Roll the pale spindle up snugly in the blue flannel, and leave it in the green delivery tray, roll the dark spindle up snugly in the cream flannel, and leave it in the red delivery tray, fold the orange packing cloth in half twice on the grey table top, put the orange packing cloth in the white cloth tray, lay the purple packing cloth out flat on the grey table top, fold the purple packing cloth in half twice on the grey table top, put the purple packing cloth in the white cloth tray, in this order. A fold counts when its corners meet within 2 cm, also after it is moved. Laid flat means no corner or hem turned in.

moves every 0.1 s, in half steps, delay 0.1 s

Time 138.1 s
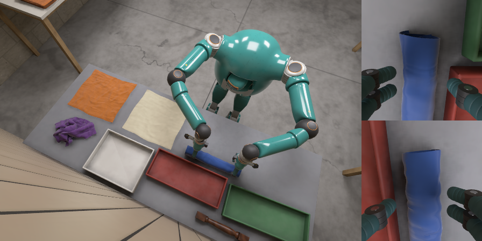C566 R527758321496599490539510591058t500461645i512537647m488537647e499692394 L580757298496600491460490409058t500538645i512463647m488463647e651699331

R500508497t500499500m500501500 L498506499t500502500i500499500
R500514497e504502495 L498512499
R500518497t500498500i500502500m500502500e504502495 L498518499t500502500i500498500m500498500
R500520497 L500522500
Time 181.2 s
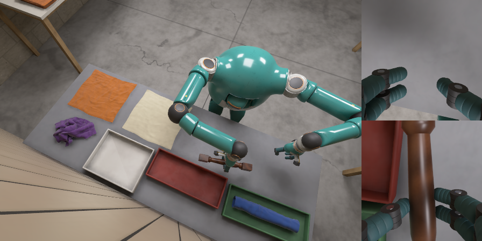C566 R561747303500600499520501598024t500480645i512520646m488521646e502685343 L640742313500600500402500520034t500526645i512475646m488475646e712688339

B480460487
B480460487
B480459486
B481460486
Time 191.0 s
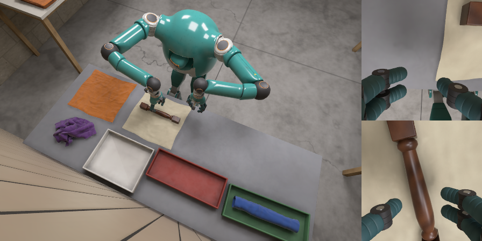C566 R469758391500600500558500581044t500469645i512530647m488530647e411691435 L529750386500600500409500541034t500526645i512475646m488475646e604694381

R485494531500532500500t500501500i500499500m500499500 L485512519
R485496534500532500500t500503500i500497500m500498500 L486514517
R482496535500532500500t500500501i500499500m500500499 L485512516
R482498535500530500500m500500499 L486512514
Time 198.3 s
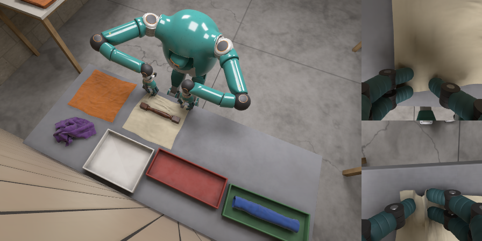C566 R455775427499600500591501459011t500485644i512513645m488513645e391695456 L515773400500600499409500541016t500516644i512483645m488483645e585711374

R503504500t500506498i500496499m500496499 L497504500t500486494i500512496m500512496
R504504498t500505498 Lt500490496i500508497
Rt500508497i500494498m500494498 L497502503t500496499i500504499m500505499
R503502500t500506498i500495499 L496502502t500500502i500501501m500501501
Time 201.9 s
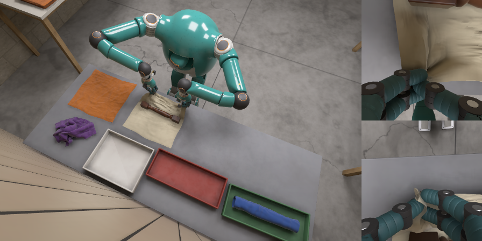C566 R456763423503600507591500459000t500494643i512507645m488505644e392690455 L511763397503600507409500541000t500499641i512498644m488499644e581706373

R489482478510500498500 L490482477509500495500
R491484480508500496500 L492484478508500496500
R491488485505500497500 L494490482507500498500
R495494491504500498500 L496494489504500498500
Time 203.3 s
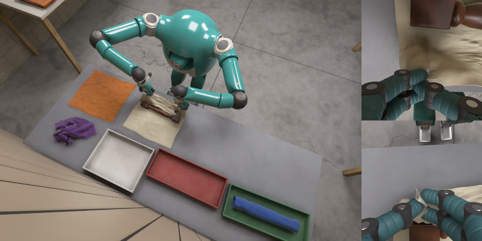C566 R453758416508598517591500459000t500494643i512507645m488505644e393689454 L508757391508598518409500541000t500499641i512498644m488500644e578705372

R491494480515500494500 L487492474512500494500
R489494476516500493500e512504482 L488494470513500493500t500488493
R487496474515500494500e516500480 L488496470515500491500
R487498474515498494500 L488498470515500491500
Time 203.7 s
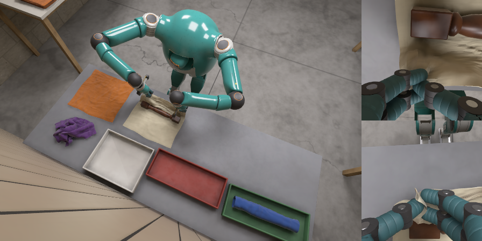C566 R451757413512596526591500459000t500494643i512507645m488505645e395690451 L507755387511596526409500541000t500499641i512498644m488500644e574705372

R487500474516500493500 L487500472515500494500e468490498
R487506474516500493500 L489508473515500494500e470488496
R489506473515500494500 L488506470513500493500e466492498
R488506470515500494500 L488508470513500493500e460494501
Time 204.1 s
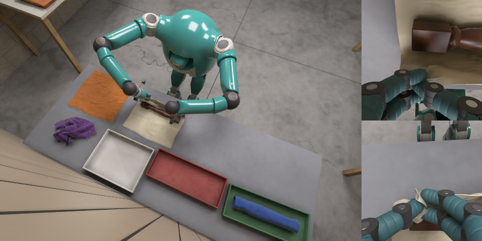C566 R448757408517591537591500459000t500494643i512507645m488505645e398693446 L504755381516591537409500541000t500498641i512498644m488500644e567704372

R489512473515500494500 L487512472515500494500e459494503
R487514474513500493500 L487514472515500494500e456490503
R488518477511500496500t500514493 L490518474509500495500e459494503
R489516476508500496500 L490516477507500495500e465500505
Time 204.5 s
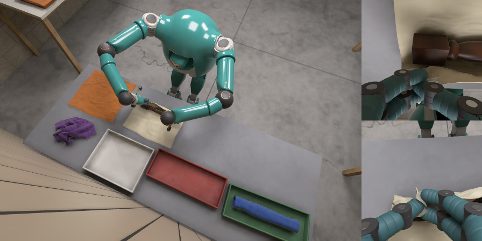C566 R446758402521586547591500459000t500494643i512507645m488505645e404697440 L502757375521586547409499541000t500498641i512498644m488500644e558702372

R492516478507500498500 L492516478505500497500
R493520484506500499500 L494520482505500497500
R494514488503500500500t500515492i500487494 L494514488504500498500
R496510492501500498500 L496510492e485500503
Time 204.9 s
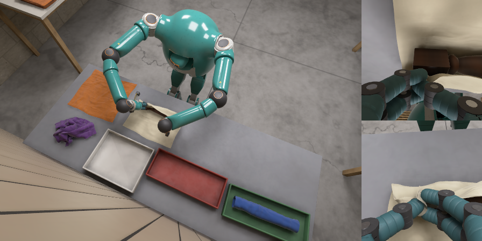C566 R444762397523582552591500459000t500494643i512507645m488506645e409701436 L500761370523582552409500541000t500498641i512498644m488500644e551704373

Le492496501
R498502499
L500502500
hold
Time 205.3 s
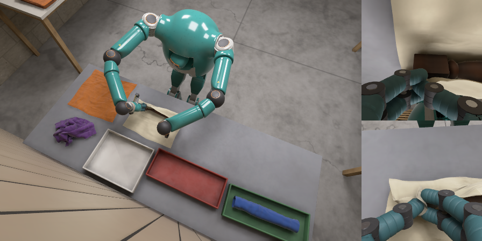C566 R443764396524581553591500459000t500494643i512507645m488506645e410702435 L499762368524581553409500541000t500498641i512498644m488500644e549704374

hold
L498500499
R498502499 L498502496
L498504493
R497504497 L499506492
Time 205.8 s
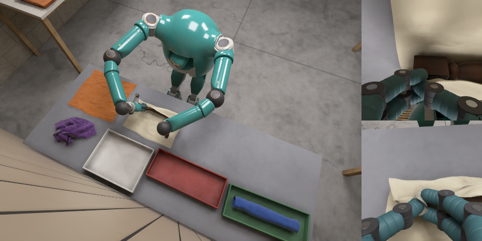C566 R442764396524581553591500459000t500494643i512507645m488506645e410702435 L499763368524581553409500541000t500498641i512498644m488500644e549704374

R498504496 L498506490
R498504496 L496506489
L498504493
L500502497
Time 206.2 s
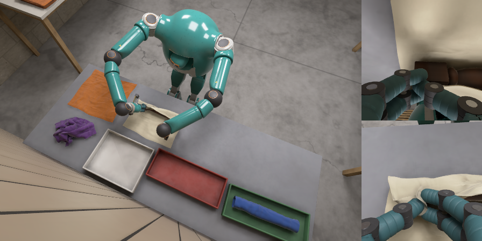C566 R442765395524581553591500459000t500494643i512507645m488506645e411703435 L498764366524581554409500541000t500498641i512498644m488500644e547705374

hold
L500500500
Lt500491495i500510496m500509496
L500494500
L499490502497500500500t500490494i500510495
L497484503495500503500t500495497i500506497m500505498
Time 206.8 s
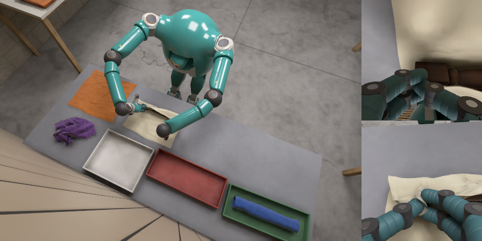C566 R442765395524581553591500459000t500494643i512507645m488506645e411703435 L498763365524581553409500541000t500499642i512498645m488500644e546705374

L499478504493500505500t500504501i500498499m500497500
L499474504492500504500t500515504i500489502m500487502
L498478506492500504500t500511504i500493502m500492502
L495484509491500505500t500517504i500487502m500486502
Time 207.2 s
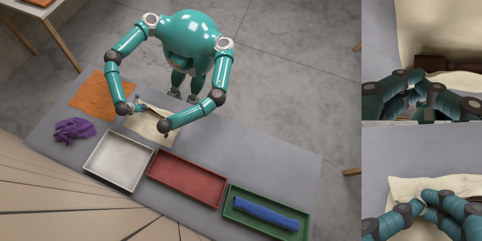C566 R442765395524581553591500459000t500494643i512507645m488506645e411703435 L498759366522585548409500541000t500504643i512494645m488495645e550701373

L496490512489500504500t500507502i500495501m500494501
L499492517489500504500t500510500i500491500m500491500
L500494523488500506500t500503500i500497500m500496500
L502496530488500506500t500508500i500492500m500492500
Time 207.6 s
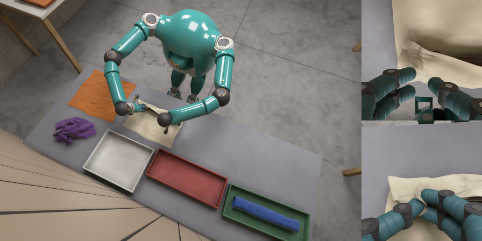C566 R442765395524581553591500459000t500494643i512507645m488506645e411703435 L497757369519589541409500541016t500517646i512484647m488484646e554698373

L504496537488500506500t500503500i500496500m500496500
L506496541489500507500t500507500i500492500m500493500
L504496542489500507500t500503500i500497500m500497500
L507498542488500506500t500507500i500493500m500493500
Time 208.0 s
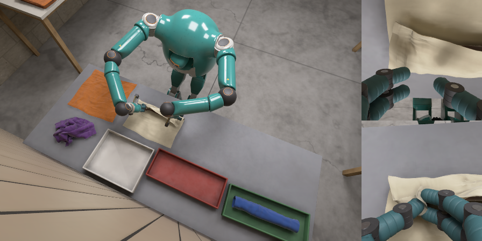C566 R442765395524581553591500459000t500494643i512507645m488506645e411703435 L498756376515593534409500541027t500522646i512479647m488479646e561695372

L508498545488500506500t500503500i500497500m500496500
L509500543488500506500t500506500i500493500m500493500
L509502543488498506500t500503500i500497500m500497500
L512512546488500506500t500505500i500495500m500495500
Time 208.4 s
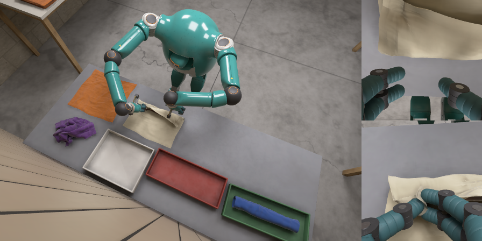C566 R442765395524581553591500459000t500494643i512507645m488506645e411703435 L499756386511597523409500541041t500529646i512472647m488471647e567693372

L512524548488500506500m500497500e516498500
L511536540491500505500t500503500i500497500m500497500e510504500
L507542526491500505500
L503544513
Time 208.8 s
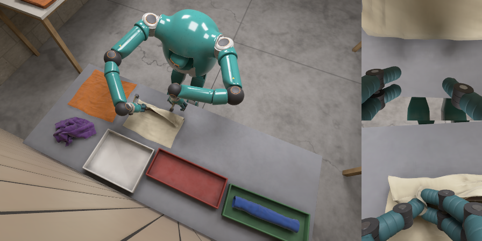C566 R442765395524581553591500459000t500494643i512507645m488506645e411703435 L501761394507599515409500541047t500533646i512468647m488468647e570693372

L500542503
L498532496
L497524495
hold
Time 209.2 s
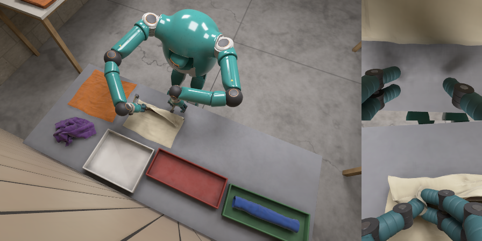C566 R442765395524581553591500459000t500494643i512507645m488506645e411703435 L501770395506599513409500541049t500533646i512468647m488468647e570697372

hold
L500500500
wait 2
L500500497
L499500494
L496498492
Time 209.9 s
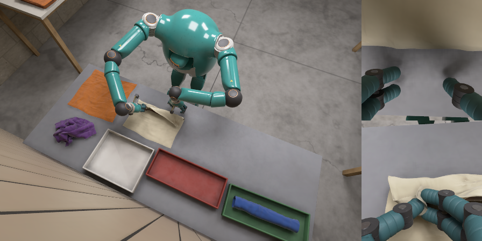C566 R442765395524581553591500459000t500494643i512507645m488506645e411702435 L501771394506599513409500541049t500533646i512468647m488468647e569698372

L495498491
L495498491
L496498489
L496496489
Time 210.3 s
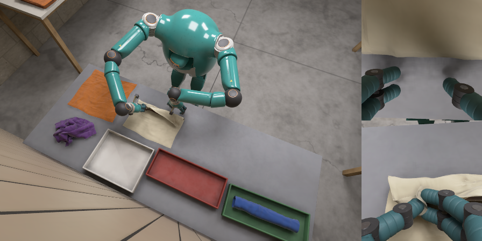C566 R442765395524581553591500459000t500494643i512507645m488506645e411702435 L500771393506599513409500541049t500533646i512468647m488468647e569698372

L496496489
L495496491
L495496491
L495494491
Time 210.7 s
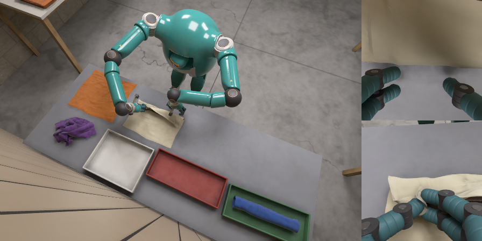C566 R442765395524581553591500459000t500494643i512507645m488506645e411702435 L499770390506599513409500541049t500533646i512468647m488468647e568698372

L496492492
L496492492
L496492492
L498492493
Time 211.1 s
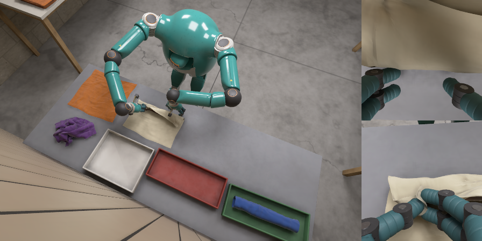C566 R442765395524581553591500459000t500494643i512507645m488506645e411702435 L499768388506599513409500541049t500533646i512468647m488468647e568697372

L498490496
L498488496
L497488495
L497490495
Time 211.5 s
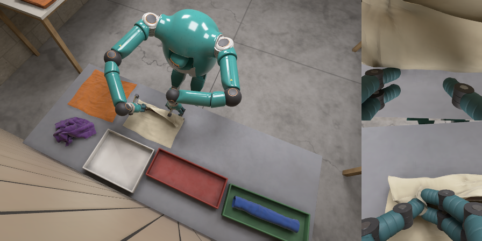C566 R442765395524581553591500459000t500494643i512507645m488506645e411702435 L498766387506599513409500541049t500533646i512468647m488468647e568696372

L498490496
L499492494
L496494492
L495494491
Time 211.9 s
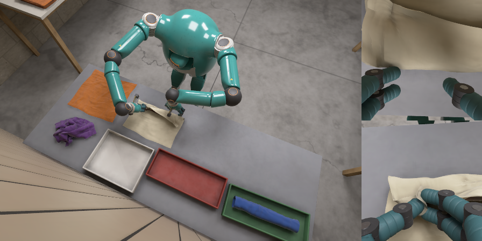C566 R442765395524581553591500459000t500494643i512507645m488506645e411702435 L498764386506599513409500541049t500533646i512468647m488468647e568695372

L495496491
L498498490
L496498489
L495498491
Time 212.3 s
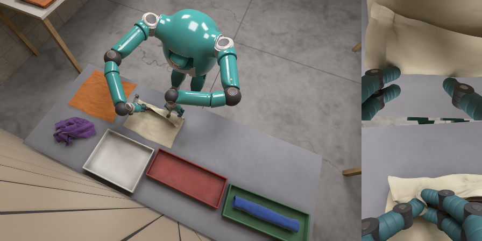C566 R442765395524581553591500459000t500494643i512507645m488506645e411702435 L497763384506599513409500541049t500533646i512468647m488468647e567695372

L495498491
L495500491
L494500488
L494500488
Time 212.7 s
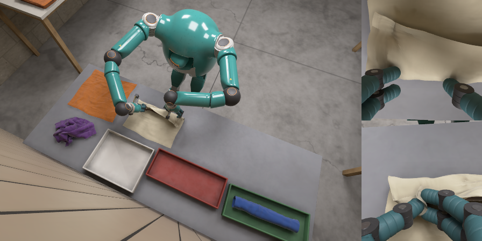C566 R442765395524581553591500459000t500494643i512507645m488506645e411702435 L496763382506599513409500541049t500533646i512468647m488468647e566695372

L496500489
L496500489
L495500491
L495500491
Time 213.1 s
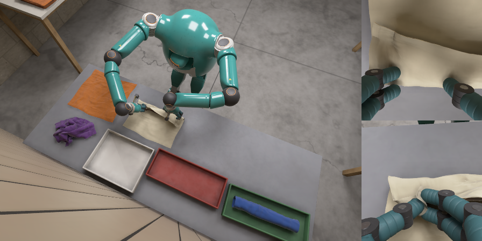C566 R442765395524581553591500459000t500494643i512507645m488506645e411702435 L495763379506599513409500541049t500533646i512468647m488468647e565695372

L496500489
L496500489
L495500491
L493500489
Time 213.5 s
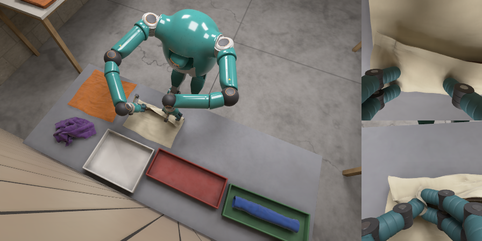C566 R442765395524581553591500459000t500494643i512507645m488506645e411702435 L494763378506599513409500541049t500533646i512468647m488468647e564695372

L494498488
L496498489
L495496491
L496494492
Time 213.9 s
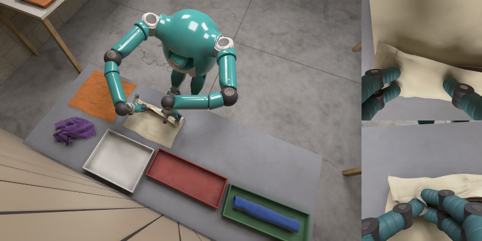C566 R442765395524581553591500459000t500494643i512507645m488506645e411702435 L493762375506599513409500541049t500533646i512468647m488468647e563696372

L496492492
L496492492
L496492492
L496492492
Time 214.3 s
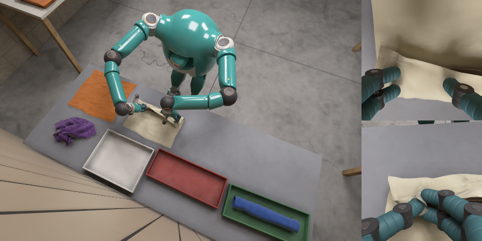C566 R442765395524581553591500459000t500494643i512507645m488506645e411702435 L492761373506599513409500541049t500533646i512468647m488468647e562695372

L498494493
L498496496
L497496497
L498498499
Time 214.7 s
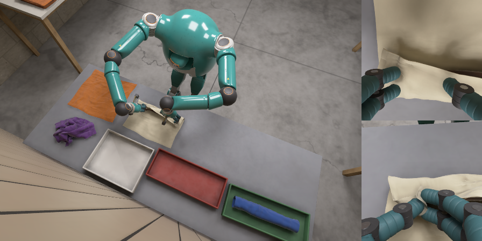C566 R442765395524581553591500459000t500494643i512507645m488506645e411702435 L491759372506599513409500541049t500533646i512468647m488468647e562695372

Le500492500
hold
hold
R498500499
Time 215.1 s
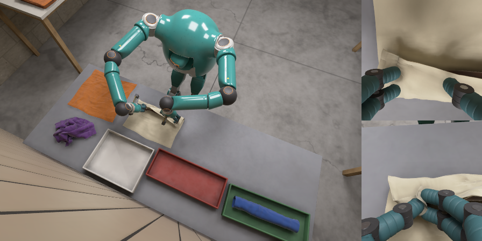C566 R442765395524581553591500459000t500494643i512507645m488506645e411703435 L491759372506599513409500541049t500533646i512468647m488468647e561694372

R497504497
R497504497
R497504497
R497502497
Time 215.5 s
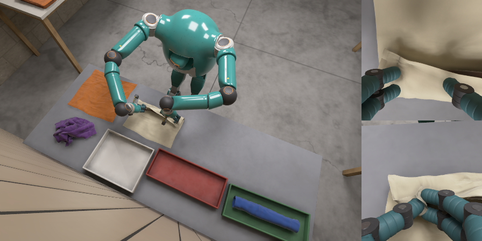C566 R441765395524581553591500459000t500494643i512507645m488506645e411703434 L491759372506599513409500541049t500533646i512468647m488468647e561693372

R495504496
R497504495
hold
R498502499
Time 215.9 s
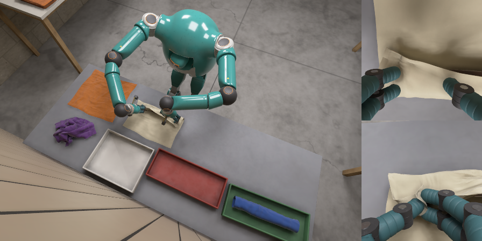C566 R441766394524581553591500459000t500494643i512507645m488506645e412703434 L491759372506599513409500541049t500533646i512468647m488468647e561693372

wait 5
R497500500t500513493i500488495m500490495
Rt500506498i500494498m500496498
R496502499t500495502i500503501m500505501
R496502499t500492503i500506502m500508502
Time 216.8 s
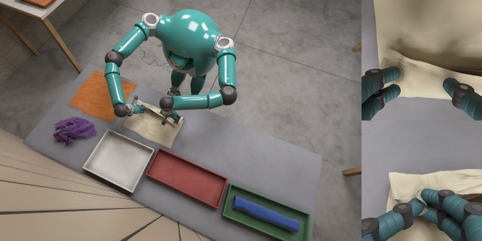C566 R440766394524581553591500459000t500494643i512507645m488506645e412704434 L491759372506599513409500541049t500533646i512468647m488468647e561693372

R496502499t500488503i500510502m500511502
R496502499t500491501i500508501m500507501
R494500498t500493500i500507500m500506500
R491500495i500503500
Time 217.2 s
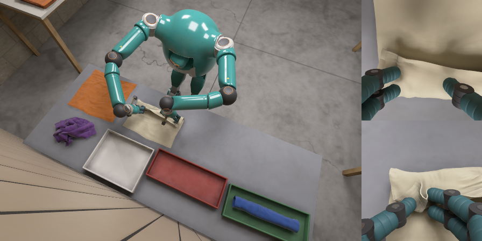C566 R439767394524581553591500459014t500484646i512515647m488515647e412704434 L491759372506599513409500541049t500533646i512468647m488468647e561693372

R491500492t500496500i500504500m500505500
R491500492t500497500i500503500
R490498490t500495500i500505500m500505500
R492496488
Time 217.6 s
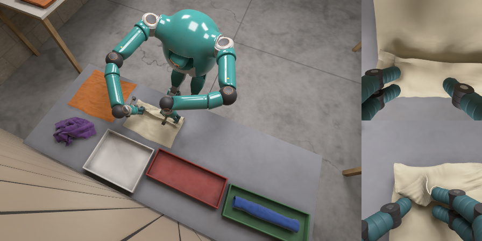C566 R437767392524581553591500459024t500479646i512520647m488520647e413704433 L491759372506599513409500541049t500533646i512468647m488468647e561693372

R493496489496500502500
R496494492488500506500
R498488493481500508500
R498482493477500510500
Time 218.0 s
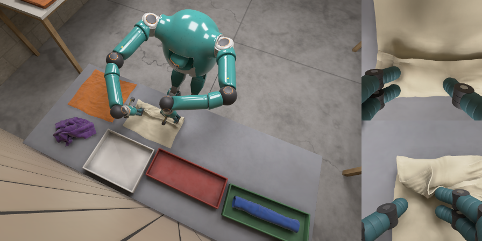C566 R436766390523583551591500459031t500475646i512523647m488523646e413703433 L491759372506599513409500541049t500533646i512468647m488468647e561693372

R498478493477500510500
R499474494480500509500
R502472494480500509500e479466519
R502474494481500508500e482464519
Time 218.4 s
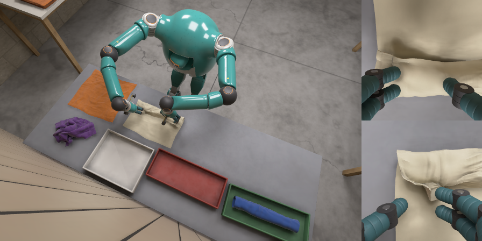C566 R435761388516592536591500459031t500475646i512523647m488523646e406697438 L491759372506599513409500541049t500533646i512468647m488468647e561693372

R501478496485500506500e486474514
R501484498491502505500
R503488497495500503500
R501494498497500500500
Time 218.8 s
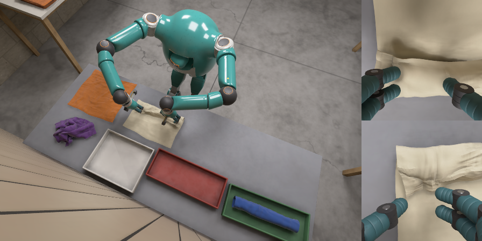C566 R436757387511596525591500459031t500475646i512523647m488523646e403692441 L491760372506599513409500541049t500533646i512468647m488468647e561694372

hold
R500500500500500500500
R500500500
R500500500499500502500 L500500500497500500500
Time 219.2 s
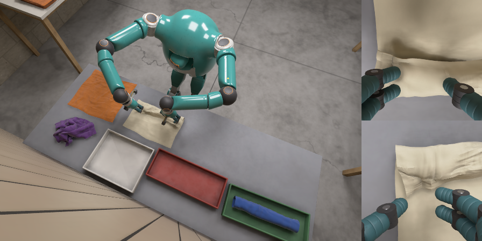C566 R436756387511597524591500459031t500475646i512523647m488523646e403691441 L491759372506599513409500541049t500533646i512468647m488468647e561694372

R502502504496500502500 L502500501496500502500
R502502507493500502500t500503499i500498499m500499499 L502498501495500503500t500497500i500502500m500501500
R502502510489500504500t500506498i500495498m500496499 L503498503492500504500t500493499i500505499m500504500
R504502514487500507500t500502500i500498500m500499500 L505498504489500504500t500499500i500501500m500501500
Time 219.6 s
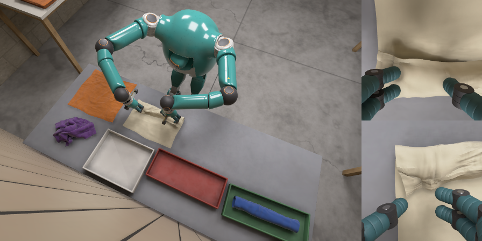C566 R436756387509597521591500459030t500476645i512523647m488523646e402691443 L491759372505599510409500541048t500533646i512468647m488468647e563693372

R507504516484500507500t500505499i500496499m500496499 L505498504488500506500t500492498i500507499m500507499
R505504517482500506500t500499501i500501501m500501501 L505498504487500507500t500497500i500503500m500503500
R505504517482500506500t500505499i500497499m500496499 L505498504487500507500i500504500m500505500
R506504518482500509500t500500501i500499501m500499501 L505498504488500506500t500496500i500504500m500503500
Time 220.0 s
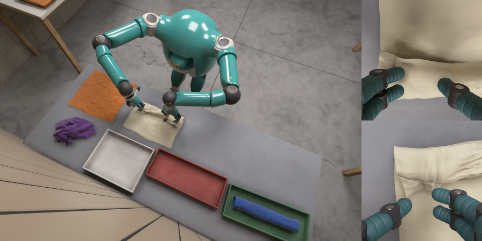C566 R437757390504599509591500459023t500480644i512520646m488520646e397689448 L492759372500600501409500541036t500526645i512473646m488473646e566692372

R506504518482500509500t500503500i500498500m500498500 L505498504488500506500t500498500i500503500
R506504515481500508500t500508498i500494499m500494499 L503498505485500506500t500496500i500504500m500504500
R506504515482500506500t500501500i500499500m500499500 L503498505485500506500i500504500m500504500
R506504518484500507500t500504499i500496499m500496499 L505498504487500507500t500496500i500504500m500504500
